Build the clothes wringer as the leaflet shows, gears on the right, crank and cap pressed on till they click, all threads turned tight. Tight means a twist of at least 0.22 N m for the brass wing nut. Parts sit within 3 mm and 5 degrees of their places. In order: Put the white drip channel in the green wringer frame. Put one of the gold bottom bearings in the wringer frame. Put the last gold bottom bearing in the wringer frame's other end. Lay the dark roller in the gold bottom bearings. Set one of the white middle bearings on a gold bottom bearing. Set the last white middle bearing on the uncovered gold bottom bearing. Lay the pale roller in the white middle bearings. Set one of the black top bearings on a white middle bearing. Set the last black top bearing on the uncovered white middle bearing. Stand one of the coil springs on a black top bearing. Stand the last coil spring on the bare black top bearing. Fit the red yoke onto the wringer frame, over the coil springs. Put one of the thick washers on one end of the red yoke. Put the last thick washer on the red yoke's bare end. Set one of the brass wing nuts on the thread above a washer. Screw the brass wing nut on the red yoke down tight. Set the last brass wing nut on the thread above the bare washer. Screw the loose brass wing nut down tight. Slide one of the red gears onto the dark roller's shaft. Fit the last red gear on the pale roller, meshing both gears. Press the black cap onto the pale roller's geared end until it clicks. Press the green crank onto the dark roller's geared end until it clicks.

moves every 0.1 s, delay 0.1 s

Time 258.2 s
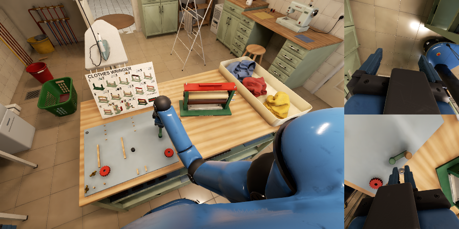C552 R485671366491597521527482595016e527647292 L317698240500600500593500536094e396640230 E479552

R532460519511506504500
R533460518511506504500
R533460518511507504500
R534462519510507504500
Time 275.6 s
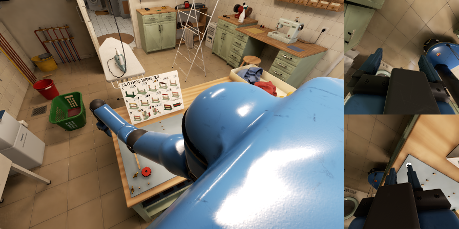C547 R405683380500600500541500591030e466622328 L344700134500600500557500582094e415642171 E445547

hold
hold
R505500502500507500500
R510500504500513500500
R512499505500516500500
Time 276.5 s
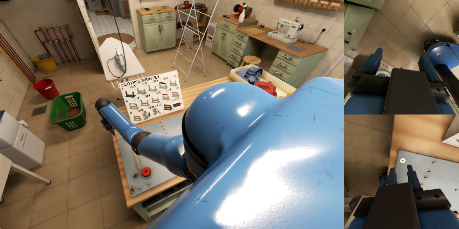C547 R412683382500600500568500574030e470626328 L344699134500600500557500582094e415642171 E445547

hold
hold
R500515499500499499500
R500530499
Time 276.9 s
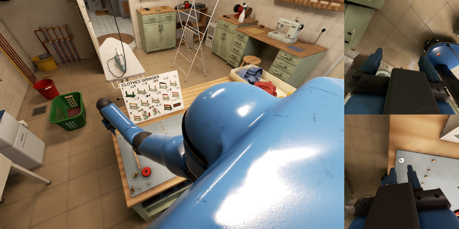C547 R412683383500600500571500571030e471626328 L344700134500600500557500582094e415642171 E445547

R500531499
R500525500
R500521500
R500517500
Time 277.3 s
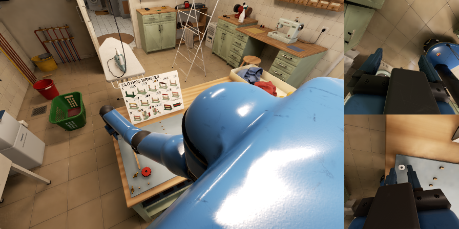C547 R412697382501600500570500571030e470625328 L344700134500600500557500582094e415642171 E445547

R500509500
hold
R500501500
hold
R500501500500500500479
hold
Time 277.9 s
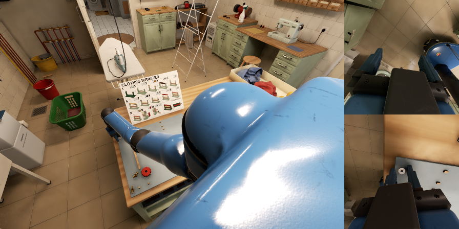C547 R412700382500600500570500571030e469624329 L344700134500600500557500582094e415642171 E445547

hold
hold
hold
hold
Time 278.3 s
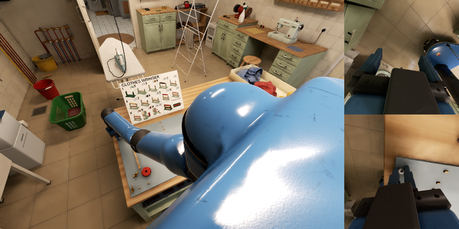C547 R412700382500600500570500571016e469624329 L344700134500600500557500582094e415642171 E445547

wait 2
R501489500
R501479500
R500484500
R500494500
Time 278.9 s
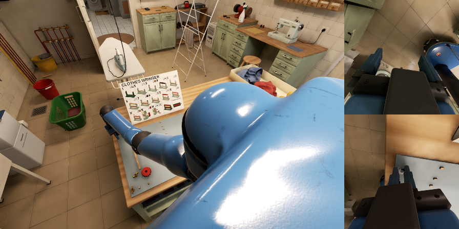C547 R412695382500600500570500571016e470626328 L344699134500600500557500582094e415642171 E445547

hold
hold
R500499500
R500496500e500496500 L500496500e500496500
R500490500e500490500 L500490500e500490500
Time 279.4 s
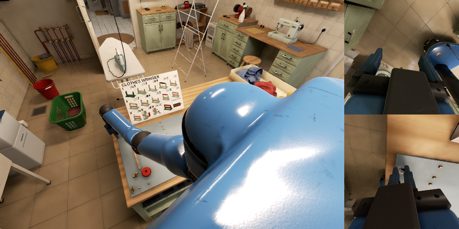C547 R412694382501600500570500571016e470626328 L344700134500600500557500582094e415642171 E445547

R500483500e500483500 L500483500e500484500
R501478500e500481500 L501478500e500480500
R501474500e501480500 L501474500e500479500
R501475500e500480500 L501475500e500479500
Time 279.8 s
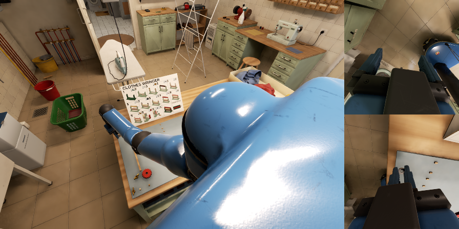C547 R412693382500600500570500571016e470627328 L344698134500600500557500582094e415643171 E445547

R500478500e500479500 L500478500e500479500
R500480500e500479500 L500481500e500479500
R500479499e500479500 L500480500e500479500
R500478499e500479500 L500478500e500479500
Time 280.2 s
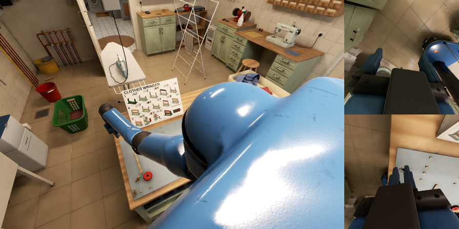C547 R412692382501600500570500571016e470627328 L344698134500600500557500582094e415643171 E445547

R500480500e500479500 L500479500e500479500
R501480500e500479501 L500479500e500480500
R501480500e500480500 L500480500e500480500
R500481500e500479500 L500481500e500480500
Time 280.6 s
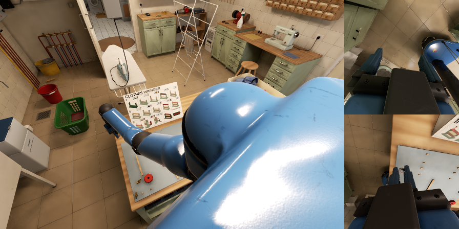C547 R412692382501600500570500571016e470627328 L344698134500600500557500582094e415643171 E445547

R500484500e499478501 L501484500e500480500
R500489500e499483501 L501490500e500484500
hold
hold
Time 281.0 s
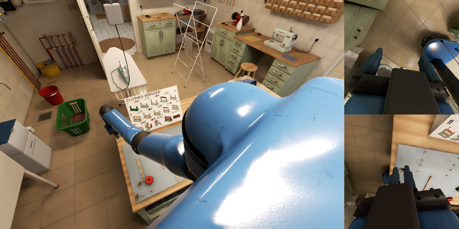C547 R412694382501600500570500571016e470626328 L344700134500600500557500582094e415642171 E445547

hold
hold
hold
hold
L500499499 B497494500
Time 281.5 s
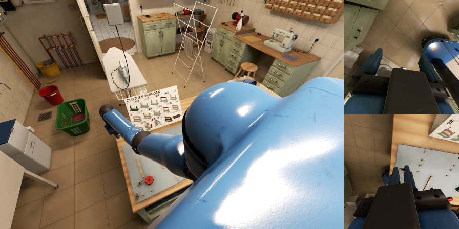C547 R412694382501600500570500571016e470625328 L344700134500600500557500582094e415642171 E445547

B492486500
B487477500
B482469500
B479463500
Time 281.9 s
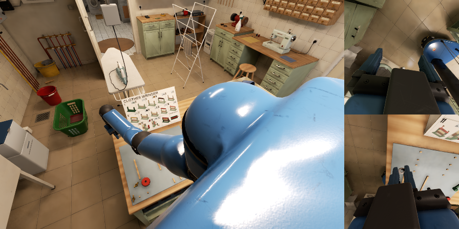C547 R413694382501600500570499571016e470625328 L345701135501600500557499582094e415642171 E445547

B477459500
B475457499
B475456499
B476458500
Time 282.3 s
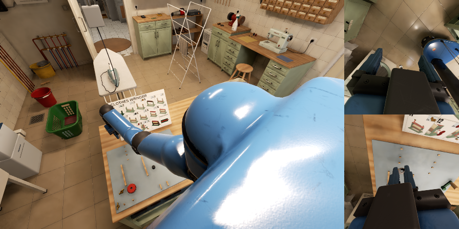C547 R412694382500600500570500571016e467625326 L344699134500600500557500582094e412642169 E445547

B478461500
B481466500
B485472500
B488480500
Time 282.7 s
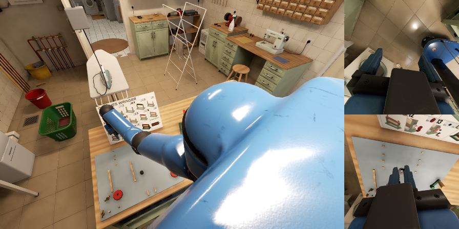C547 R412694382500600500570500571016e468625327 L344699134500600500557500582094e413642170 E445547

B493488500
hold
hold
hold
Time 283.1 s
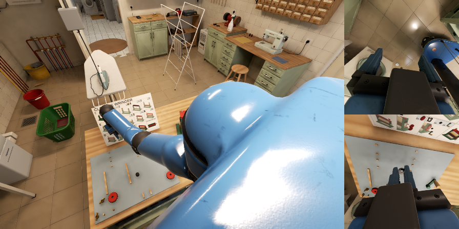C547 R412694382500600500570500571016e469625328 L344699134500600500557500582094e414642170 E445547

hold
hold
hold
R517491507500503501500
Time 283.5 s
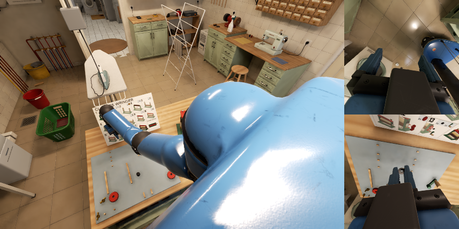C547 R412694382501600500570499571016e470625328 L344700134500600500557500582094e415642171 E445547

R531483514501506501500
R539480517501508501500
R542478518501508500500
R544477519501508500500
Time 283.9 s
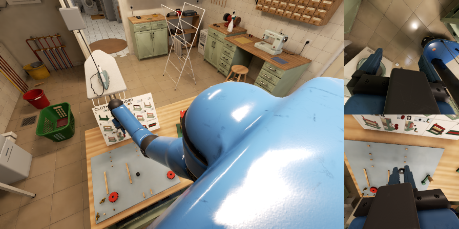C547 R426687388499600502577500564016e478631327 L344700134500600500557500582094e415642171 E445547

R545477520501509501500
R546479521501509501500
R546481521501509500500
R546484521501509500500
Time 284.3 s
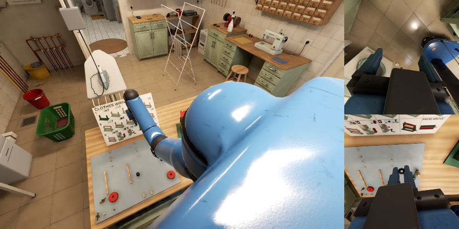C547 R446677398497600504585500553016e488636329 L344700134500600500557500582094e415642171 E445547

R547487520500509500500
R548490521500510500500
R549493522500510499500
R549497521499509499500
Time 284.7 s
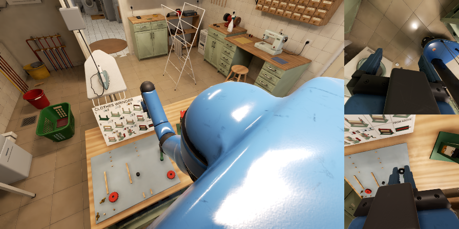C547 R467672407498600505592500540016e497636333 L344700134500600500557500582094e415642171 E445547

R549500521499509500500
R549503522499510500500
R549505521499510499500
R548506521498509499500
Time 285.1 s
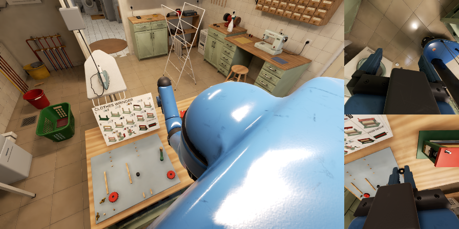C547 R489672417498600503596501526016e506634339 L344700134500600500557500582094e415642171 E445547

R547506520498509499500
R541505517499508499500
R532504514499506499500
R518502508500504500500
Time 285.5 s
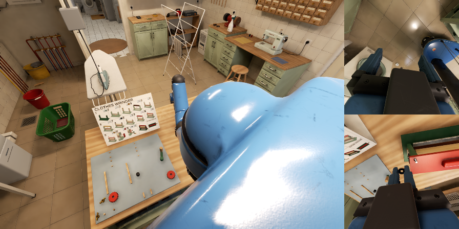C547 R508675425500600500599500514016e514629346 L344700134500600500557500582094e415642171 E445547

hold
hold
hold
hold
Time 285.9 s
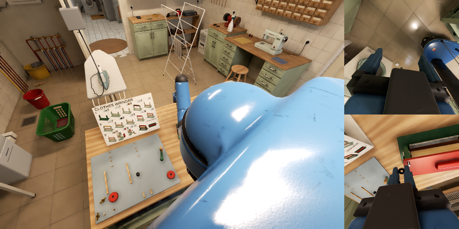C547 R511675427499600500599501511016e516627348 L344700134500600500557500582094e415642171 E445547

hold
R511500503
R519500506500500499500
R514499504
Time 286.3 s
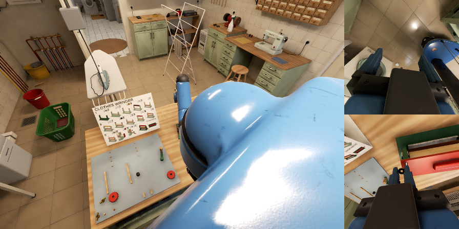C547 R514675427500600500599500511016e517627348 L344700134500600500557500582094e415642171 E445547

R505500501
hold
hold
hold
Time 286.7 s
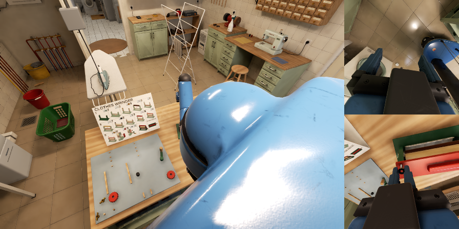C547 R516675428500600500599500511016e518626349 L344700134500600500557500582094e415642171 E445547

hold
R500505500
R500510499
R500510499500500501500
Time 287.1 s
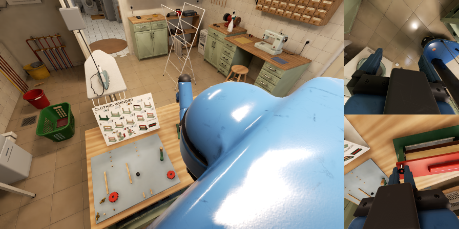C547 R516677428500600500599500511016e518626349 L344700134500600500557500582094e415642171 E445547

R500508500
R500504500
hold
hold
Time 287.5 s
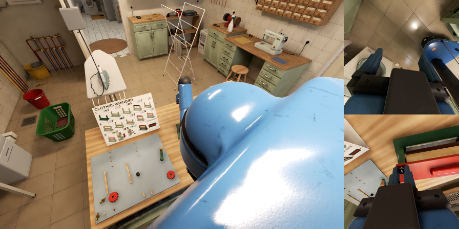C547 R516680428500600500599500511016e518627348 L344700134500600500557500582094e415642171 E445547

R500506500
R500511500
hold
R500502500
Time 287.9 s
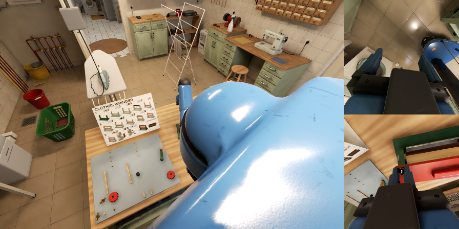C547 R516683428500600500599500511016e518627348 L344700134500600500557500582094e415642171 E445547

hold
hold
R500499499500500500511
hold
hold
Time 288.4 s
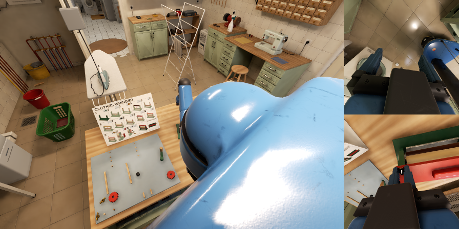C547 R516683428500600500599500511017e518627348 L344700134500600500557500582094e415642171 E445547

hold
hold
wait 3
R501500501
hold
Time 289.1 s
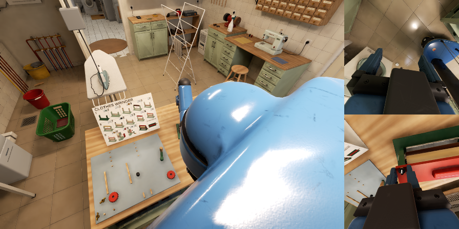C547 R516683428500600500599500511027e518627348 L344700134500600500557500582094e415642171 E445547

hold
hold
R499484499
R497470497502500500500
R491470492508500500500
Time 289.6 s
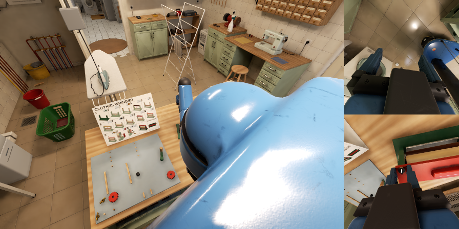C547 R516680428500600500599500511027e518627348 L344700134500600500557500582094e415642171 E445547

R485476485513500501500
R478481475514499502500
R471487466513499503500
R467493462510500504500
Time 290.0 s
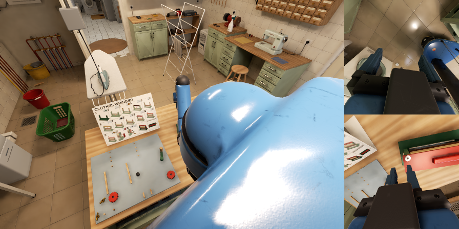C547 R510669421498599517599500512027e516637336 L344700134500600500557500582094e415642171 E445547

R466498461507500504500
R466500461506499504500
R466501461505499505500
R466501460504499505500
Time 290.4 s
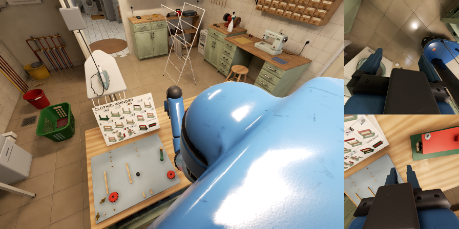C547 R495666404492595530599504513027e513648318 L344700134500600500557500582094e415642171 E445547

R467500460503499505500
R467500459502499505500
R466500459500499504500
R466500459499499504500
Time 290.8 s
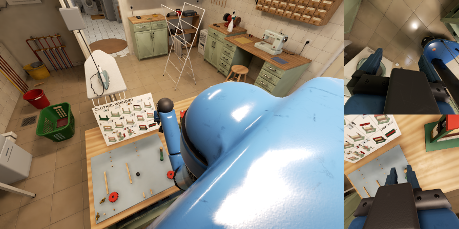C547 R480666386485593535598510515027e513653302 L344700134500600500557500582094e415642171 E445547

R466501459498499505500
R466501459497499505500
R466501458497499505500
R467502458496498505500
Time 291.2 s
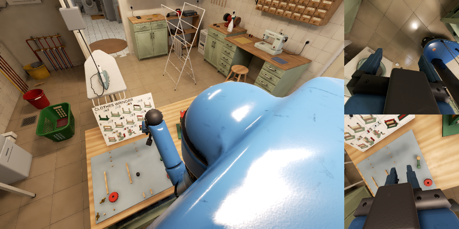C547 R465666368479592533597517515027e514655292 L344700134500600500557500582094e415642171 E445547

R467504459496498504500
R467507459496499503500
R467510459495499502500
R468513459495499500500
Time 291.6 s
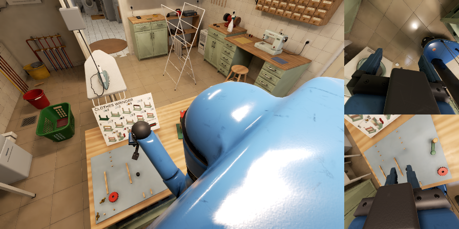C547 R451668350473592528596523516027e515656286 L344700134500600500557500582094e415642171 E445547

R468516460495499499500
R469519461495499499500
R471521462495500498500
R472524462495500496500
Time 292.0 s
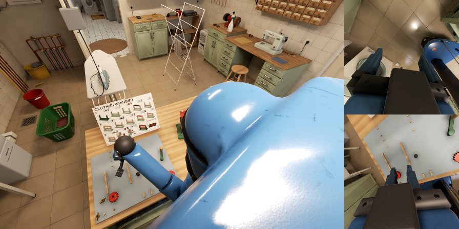C547 R437675332474594521596523516027e514656285 L344700134500600500557500582094e415642171 E445547

R473527463495499495500
R473527464495499495500
R473527464495500495500
R473527463495500495500
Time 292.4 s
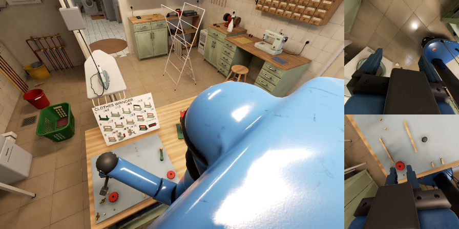C547 R425686315481597514598516515027e508655285 L344700134500600500557500582094e415642171 E445547

R473528463495500495500
R473528464495500495500
R473527464495499495500
R473526464495499495500
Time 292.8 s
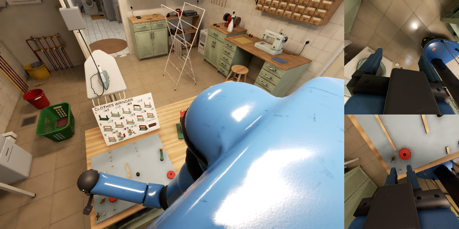C547 R413699299490599508599509514027e498653284 L344700134500600500557500582094e415642171 E445547

R474526464495500494500
R477523469496500495500
R482518475497500497500
R490510485498500499500
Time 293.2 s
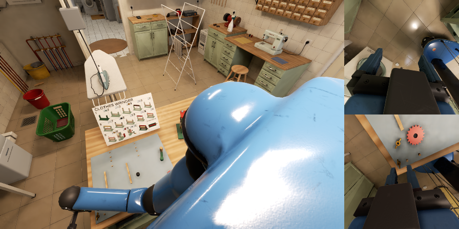C547 R402710284499600502599501514027e483648282 L344700134500600500557500582094e415642171 E445547

hold
R500500500
hold
R500501500500499500491
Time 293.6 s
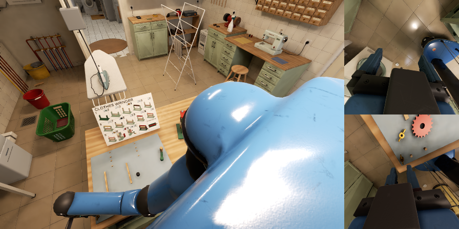C547 R400713280500600500599500514027e479646281 L344700134500600500557500582094e415642171 E445547

R500514500500495500500
R500529499499492500500
R501530499499493500500
R501524500500495500500
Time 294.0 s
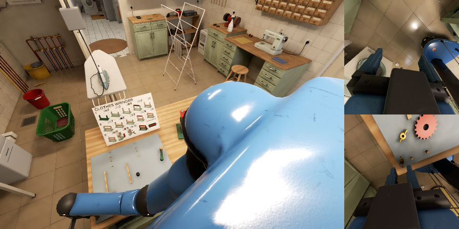C547 R400720280500600499598500520027e478646281 L344700134500600500557500582094e415642171 E445547

R501521500
R500518500
R501511500
hold
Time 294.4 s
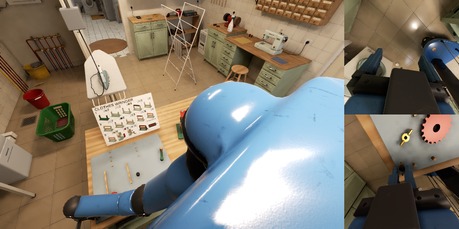C547 R400730280500600499597500525018e475644281 L344700134500600500557500582094e415642171 E445547

hold
R500499500
R500499500500500500482
hold
hold
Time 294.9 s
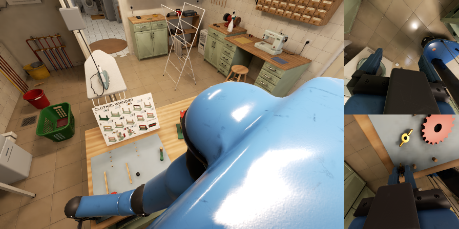C547 R400730280500600499597500525018e475644281 L344700134500600500557500582094e415642171 E445547

R500500500
hold
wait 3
R502487502
R505474507501501501500
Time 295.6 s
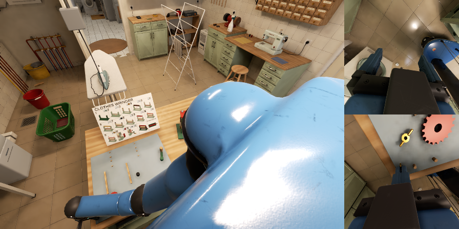C547 R400730280500600499597500525003e475644281 L344700134500600500557500582094e415642171 E445547

R515471519502504503500
R524473531503506504500
R529474537503506504500
R529474539504506504500
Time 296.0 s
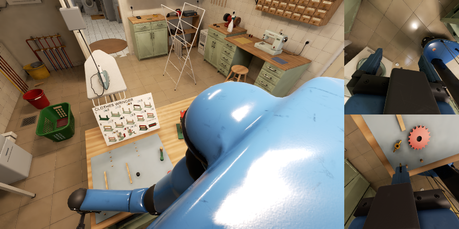C547 R406718288496600502598504520003e488650283 L344700134500600500557500582094e415642171 E445547

R528474539504507504500
R528474539504507504500
R528475539504507504500
R529474539504507504500
